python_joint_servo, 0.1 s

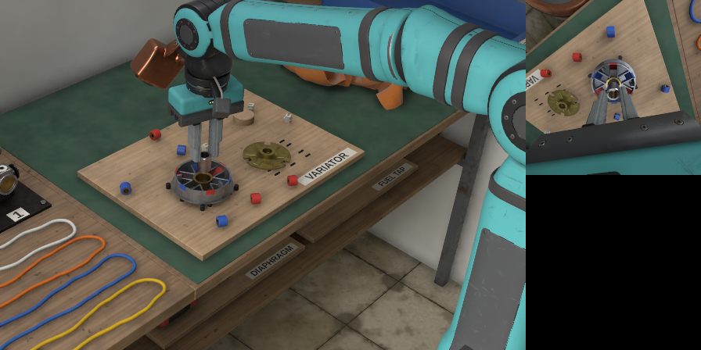R joints 5 -5 112 0 73 15, 592 -45 91, 0 0 -100, 34 94 0, 23. Camera -175 846 893, 48 -66 -58, -78 -63 7
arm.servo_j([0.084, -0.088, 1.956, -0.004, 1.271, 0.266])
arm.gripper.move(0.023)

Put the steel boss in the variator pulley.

arm.servo_j([0.085, -0.082, 1.973, -0.002, 1.247, 0.266])
arm.gripper.move(0.000)
